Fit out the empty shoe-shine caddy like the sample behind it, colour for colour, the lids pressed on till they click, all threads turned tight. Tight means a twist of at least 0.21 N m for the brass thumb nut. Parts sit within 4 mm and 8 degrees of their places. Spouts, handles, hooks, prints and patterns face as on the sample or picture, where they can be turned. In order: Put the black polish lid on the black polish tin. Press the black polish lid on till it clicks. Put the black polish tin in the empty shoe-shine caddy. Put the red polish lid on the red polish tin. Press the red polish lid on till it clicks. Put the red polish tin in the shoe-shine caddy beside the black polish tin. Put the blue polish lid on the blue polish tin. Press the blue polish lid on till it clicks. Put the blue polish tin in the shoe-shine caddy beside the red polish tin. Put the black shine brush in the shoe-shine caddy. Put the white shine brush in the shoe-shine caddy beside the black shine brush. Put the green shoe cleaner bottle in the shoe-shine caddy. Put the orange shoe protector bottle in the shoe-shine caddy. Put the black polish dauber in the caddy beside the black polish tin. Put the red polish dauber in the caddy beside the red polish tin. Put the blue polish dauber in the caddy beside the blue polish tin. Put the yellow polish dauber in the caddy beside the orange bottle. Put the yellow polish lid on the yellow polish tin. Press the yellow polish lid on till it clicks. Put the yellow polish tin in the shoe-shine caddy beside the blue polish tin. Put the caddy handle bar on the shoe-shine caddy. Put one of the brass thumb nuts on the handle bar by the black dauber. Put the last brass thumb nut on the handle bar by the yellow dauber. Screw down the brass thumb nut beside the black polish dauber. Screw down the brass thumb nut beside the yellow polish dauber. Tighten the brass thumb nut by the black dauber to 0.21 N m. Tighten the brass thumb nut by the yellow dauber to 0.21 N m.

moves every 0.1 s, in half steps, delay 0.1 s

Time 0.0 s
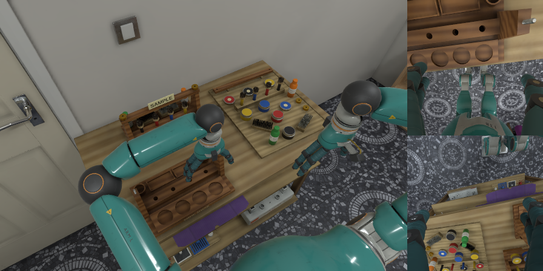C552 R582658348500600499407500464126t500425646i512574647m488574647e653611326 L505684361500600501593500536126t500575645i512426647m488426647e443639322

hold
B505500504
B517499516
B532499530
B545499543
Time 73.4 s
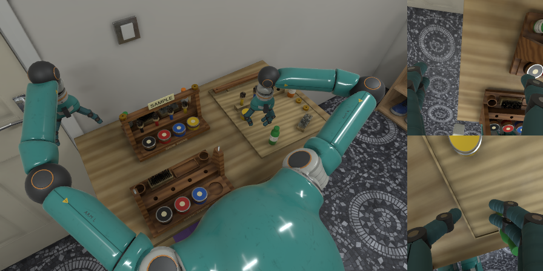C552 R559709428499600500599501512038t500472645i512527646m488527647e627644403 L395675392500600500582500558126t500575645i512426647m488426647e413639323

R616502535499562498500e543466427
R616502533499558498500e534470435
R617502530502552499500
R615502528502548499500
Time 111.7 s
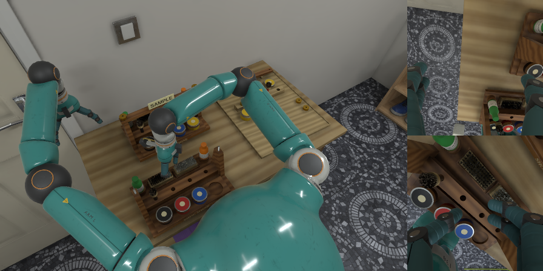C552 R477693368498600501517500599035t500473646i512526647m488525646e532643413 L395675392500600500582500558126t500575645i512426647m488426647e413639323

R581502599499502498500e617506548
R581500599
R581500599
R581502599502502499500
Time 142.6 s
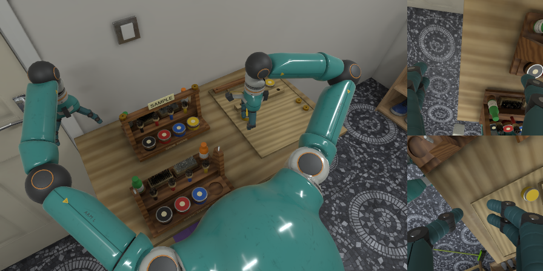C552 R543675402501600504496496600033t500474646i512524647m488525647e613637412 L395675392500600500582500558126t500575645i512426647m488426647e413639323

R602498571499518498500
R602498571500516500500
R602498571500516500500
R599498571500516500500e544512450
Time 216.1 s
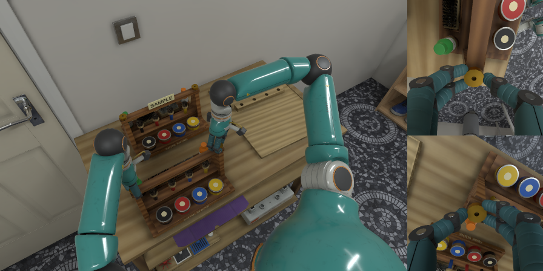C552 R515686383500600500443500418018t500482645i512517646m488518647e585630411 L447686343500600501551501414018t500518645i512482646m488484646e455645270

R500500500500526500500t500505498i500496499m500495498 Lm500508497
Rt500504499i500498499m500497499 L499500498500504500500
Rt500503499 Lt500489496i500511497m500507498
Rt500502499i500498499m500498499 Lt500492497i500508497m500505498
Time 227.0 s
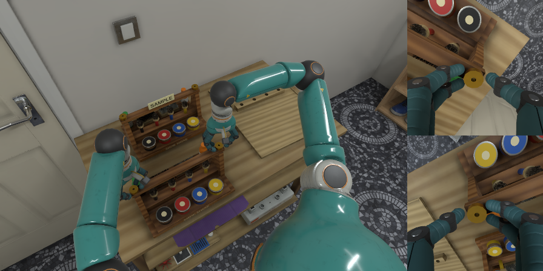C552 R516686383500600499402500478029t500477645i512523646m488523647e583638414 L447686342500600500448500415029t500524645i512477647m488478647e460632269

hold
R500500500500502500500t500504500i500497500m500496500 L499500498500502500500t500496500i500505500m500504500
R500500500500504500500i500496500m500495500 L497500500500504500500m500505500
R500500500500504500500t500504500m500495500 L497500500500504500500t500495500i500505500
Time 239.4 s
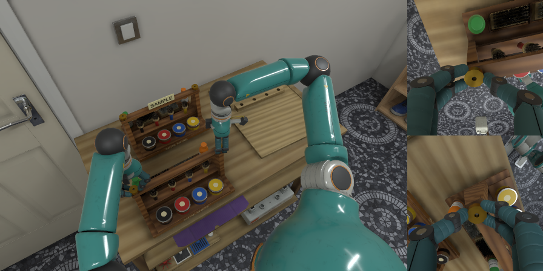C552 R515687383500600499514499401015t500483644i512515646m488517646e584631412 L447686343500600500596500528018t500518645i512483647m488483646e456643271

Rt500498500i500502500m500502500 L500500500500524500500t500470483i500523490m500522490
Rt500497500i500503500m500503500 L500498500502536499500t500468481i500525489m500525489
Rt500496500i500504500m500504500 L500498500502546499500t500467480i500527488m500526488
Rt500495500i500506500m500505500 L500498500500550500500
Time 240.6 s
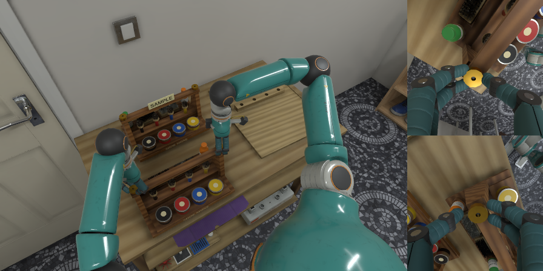C552 R515687383500600499514499401033t500475646i512524646m488526647e584631412 L447686343499600500590501456015t500516644i512484646m488484646e456645271

Rm500500501
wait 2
R500500500t500492500i500508501m500509500 L500498500t500482492i500514495m500514495
Rt500483499i500517500m500520499 Lt500501500i500501500m500501500
R500498500t500476499i500524500m500530498 L500496500t500501500i500499500m500499500
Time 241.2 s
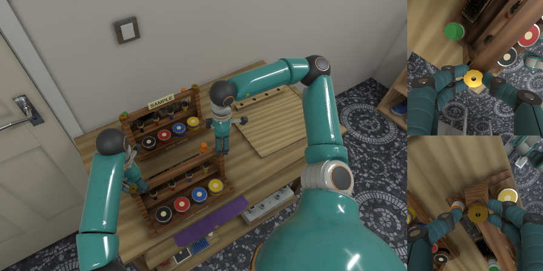C552 R515687383500600499514499401040t500471646i512528647m488529647e584631412 L447686343499600500592501461016t500517644i512484647m488484646e456645271

R500494500t500474500i500527500m500527499 L500494500t500502500i500497500m500498500
R500480500t500481500m500516500 L502482499t500502500i500497500m500497500
R502464499 L503466497t500508500i500491500m500492500
R513448494 L512450495t500517500i500482499m500482499e512462498
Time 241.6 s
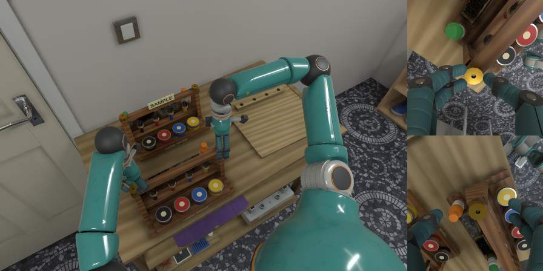C552 R515684383500600499514499401096t500443646i512555647m488557647e584631412 L447683343500600500592500461023t500520645i512480647m488481646e456644271

R527438485 L524442488t500524501i500477500m500476500e512450490
R543446477 L542450475t500527501i500474500m500473500e507448471
R554462470 L557468468t500524500i500476500m500476500e500460463
R548476473 L563478466m500484500e499468464
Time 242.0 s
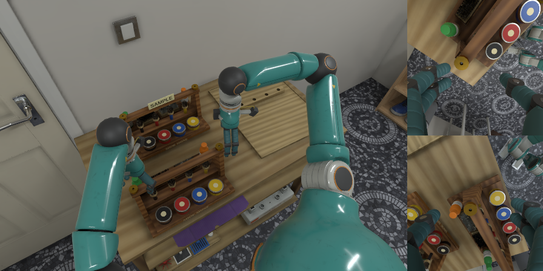C552 R521673380500600499514499401099t500441646i512557647m488558647e588629411 L452674340499600500592501461068t500544646i512458647m488458647e458635268

R536484480e515508503 L561480467e498480470
R518490490 L548484473
L533490480
L515494490
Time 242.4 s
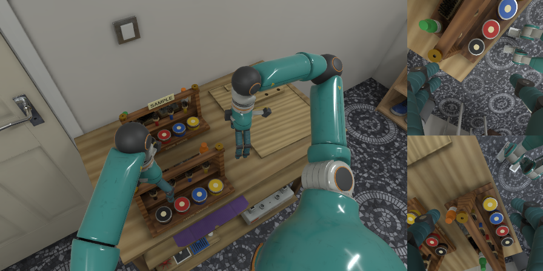C552 R529669376500600499514499401100t500441646i512557647m488558647e592630411 L466669333499600501592501461099t500558645i512442647m488443647e457630261

L506498498
hold
hold
hold
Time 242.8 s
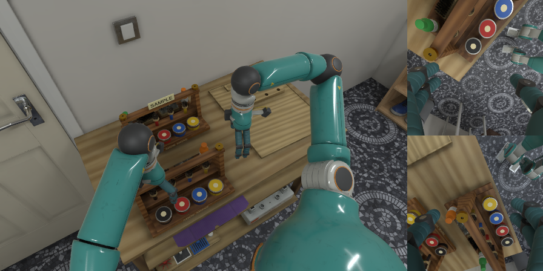C552 R528669376500600499514499401100t500441646i512557647m488558647e592630411 L467669332500600501592500461099t500559645i512442647m488443647e457629261

hold
hold
hold
hold
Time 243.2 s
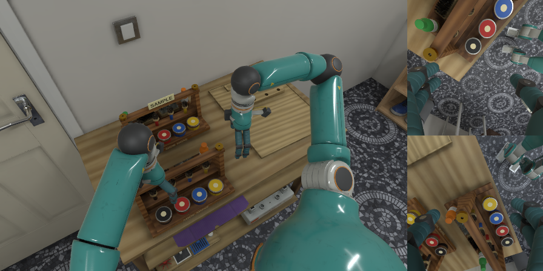C552 R528669376500600499514499401100t500441646i512557647m488558647e592630411 L467669332500600500592500461099t500559645i512442647m488443647e457629261

hold
hold
hold
hold
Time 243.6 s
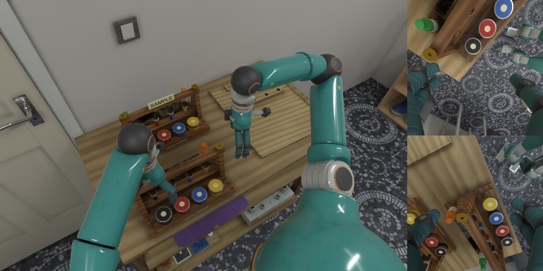C552 R528669376500600499514499401100t500441646i512557647m488558647e592630411 L467669332500600500592500461099t500559645i512442647m488443647e457629261

done
